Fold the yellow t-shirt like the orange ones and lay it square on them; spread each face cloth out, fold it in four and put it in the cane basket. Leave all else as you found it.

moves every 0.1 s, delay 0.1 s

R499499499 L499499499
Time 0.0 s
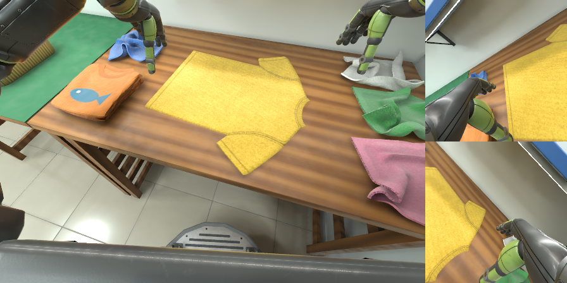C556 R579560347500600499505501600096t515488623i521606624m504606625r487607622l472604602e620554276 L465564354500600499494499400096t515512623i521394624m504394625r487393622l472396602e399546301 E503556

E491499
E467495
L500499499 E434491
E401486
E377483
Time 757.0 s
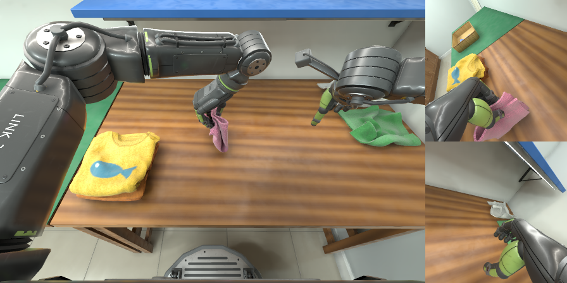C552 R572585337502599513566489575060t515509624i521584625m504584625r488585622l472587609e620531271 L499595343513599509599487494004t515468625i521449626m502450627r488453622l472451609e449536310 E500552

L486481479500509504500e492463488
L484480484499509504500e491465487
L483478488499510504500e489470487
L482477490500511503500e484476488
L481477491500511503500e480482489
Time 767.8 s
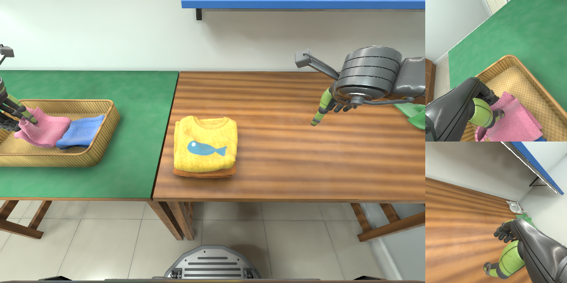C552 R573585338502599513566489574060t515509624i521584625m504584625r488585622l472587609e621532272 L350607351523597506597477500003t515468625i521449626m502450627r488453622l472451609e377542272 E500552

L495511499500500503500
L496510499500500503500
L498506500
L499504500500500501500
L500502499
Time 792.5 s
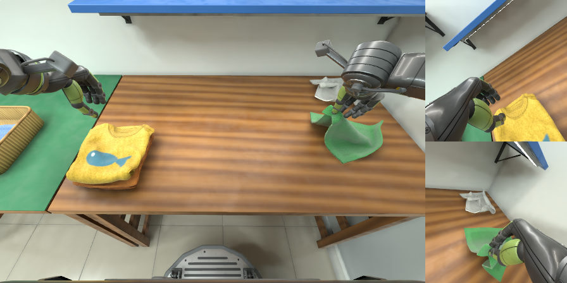C552 R588586344503599513584490554000t516538625i522552626m509553626r488547622l472549609e622535271 L428575333505599510500510401029t515475624i521431626m504431626r488430622l472428609e369540252 E500552

R488478486499494499500
R488477487499494499500
R489479489499495500500
R491481491499495500500
R494485493
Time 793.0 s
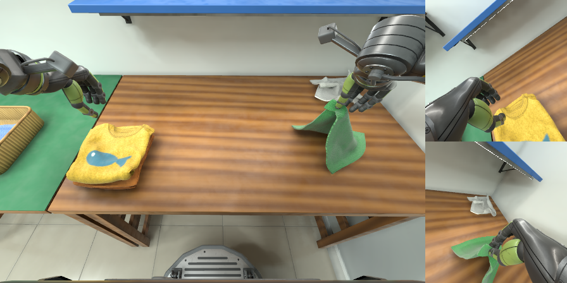C552 R583576338503599512578490562000t516538625i522552626m509553626r488547622l472549609e622532269 L428575333505599510500510401029t515475624i521431626m504431626r488430622l472428609e369540252 E500552

R496490495500498500500
R498494497500498500500
hold
R500499499
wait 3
R499504499500501500500
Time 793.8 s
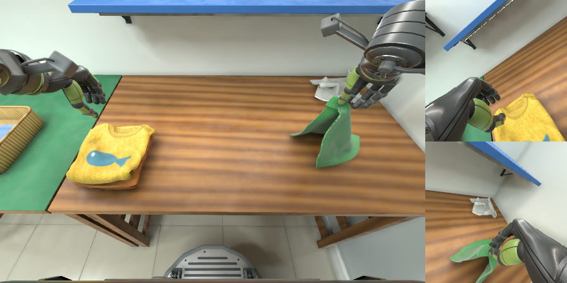C552 R581573337502599512576490564000t516538625i522552626m509553626r488547622l472549609e622531268 L428575333505599510500510401029t515475624i521431626m504431626r488430622l472428609e369540252 E500552

R497509498500503499500
R494514496500504499500
R492517496500504500500
R492519496500505500500
R491519496500506500500
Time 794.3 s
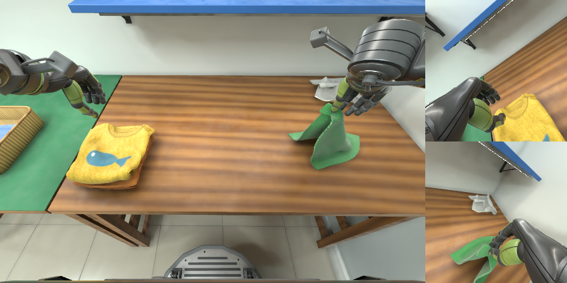C552 R579579336504599512579490560000t516538625i522552626m509553626r488547622l472549609e621532271 L428575333505599510500510401029t515475624i521431626m504431626r488430622l472428609e369540252 E500552

R490518496500505500500e490499514
R490517496500505500500
R489516496500505500500
R489516497500506500500
R489516498500506500500
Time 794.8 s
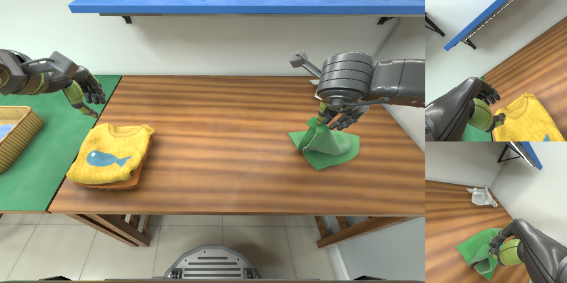C552 R573589334505599511585490552000t516538625i522552626m509553626r488547622l472549609e616532279 L428575333505599510500510401029t515475624i521431626m504431626r488430622l472428609e369540252 E500552

R488516498500506500500
R486516498500506500500e483498518
R485515498500505500500e481493517
R485514498500505500500e480496517
R484514498500506500500e480497517
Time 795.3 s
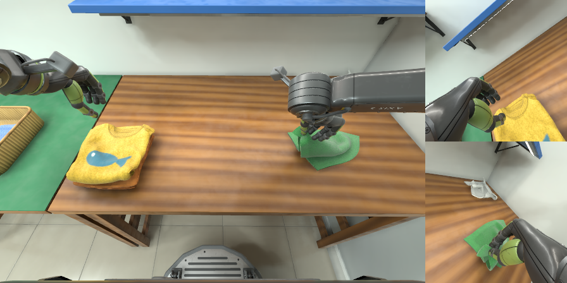C552 R566598333507599511590489543000t516538625i522552626m509553626r488547622l472549609e607532288 L428575333505599510500510401029t515475624i521431626m504431626r488430622l472428609e369540252 E500552

R484513499500506500500e477495517
R484512499500506500500e478498516
R483510499500506500500
R483509499500506501500
R482508499500506501500e478500513
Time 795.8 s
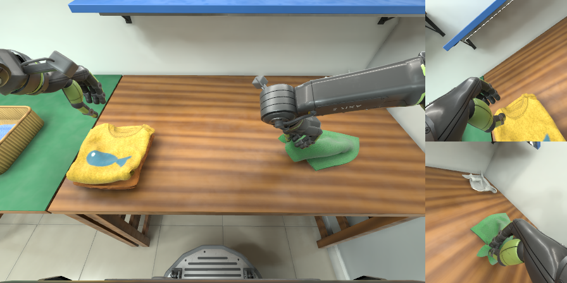C552 R557605333509599510594489532000t516538625i522552626m509553626r488547622l472549609e596532298 L428575333505599510500510401029t515475624i521431626m504431626r488430622l472428609e369540252 E500552

R482508499500505501500e474496512
R481506500500505501500e478497510
R481506500499505502500
R482505500499505502500
R485504500500504502500
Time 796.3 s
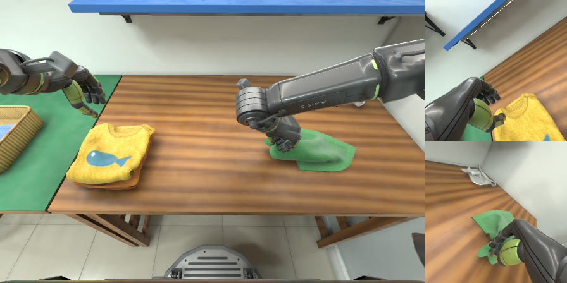C552 R547610333508599508597491522000t516538625i522552626m509553626r488547622l472549609e584532304 L428575333505599510500510401029t515475624i521431626m504431626r488430622l472428609e369540252 E500552

R489502500500503501500e489499504
R493500499500502501500e489497503
R496499499e494496501
hold
hold
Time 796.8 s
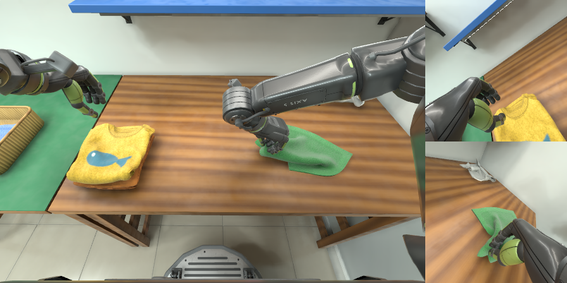C552 R541611333506600508598493518000t516538625i522552626m509553626r488547622l472549609e578532306 L428575333505599511500511401029t515475624i521431626m504431626r488430622l472428609e369540252 E500552

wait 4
R502500500
hold
hold
hold
R496499501
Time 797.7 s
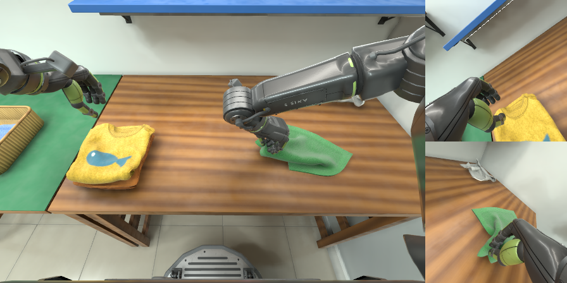C552 R541611333506600508598493518000t516538625i522552626m509553626r488547622l472549609e578532306 L428575333505599510500510401029t515475624i521431626m504431626r488430622l472428609e369540252 E500552

R491498503500498500500
R485498506500496500500
R481498509500495501500
R479498510501494501500
R479499510501494500500
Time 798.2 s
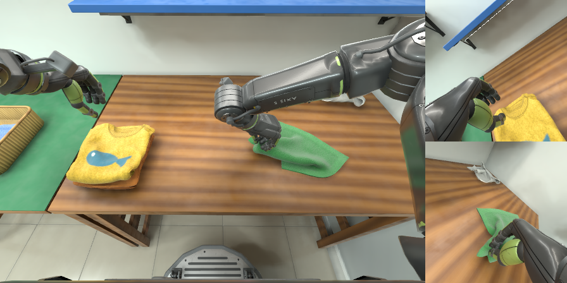C552 R535611336506600508597493522000t516538625i522552626m509553626r488547622l472549609e573533307 L428575333505599510500510401029t515475624i521431626m504431626r488430622l472428609e369540252 E500552

R480499511500495500500
R481499512500496501500
R481499512501496501500
R481499512501497500500
R481499512500497500500
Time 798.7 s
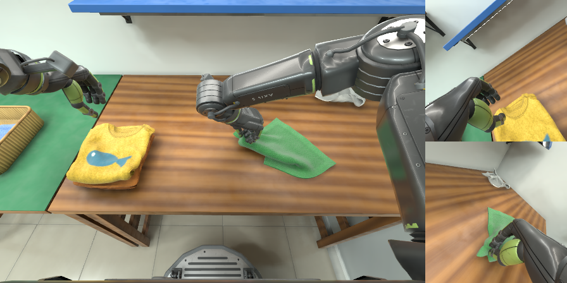C552 R523611343504600509595493531000t516538625i522552626m509553626r488547622l472549609e563534309 L428575333505599510500510401029t515475624i521431626m504431626r488430622l472428609e369540252 E500552

R481500512500497500500
R482500513500496501500
R482500514501496501500
R482501514501497500500
R482501514500498500500
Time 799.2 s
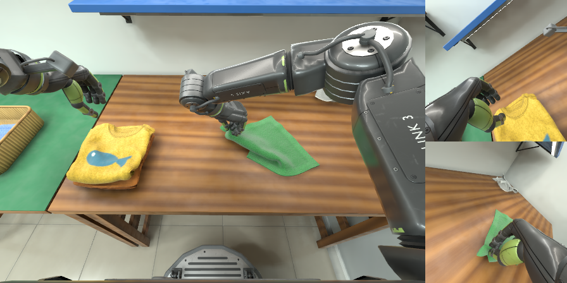C552 R513611350504600509593493537000t516538625i522552626m509553626r488547622l472549609e553537310 L428575333505599510500510401029t515475624i521431626m504431626r488430622l472428609e369540252 E500552

R483501515500498500500e480513501
R484501515501498500500e483517501
R485502514501498501500e485519501
R487501512e487517500
R491501509500499500500e489514499
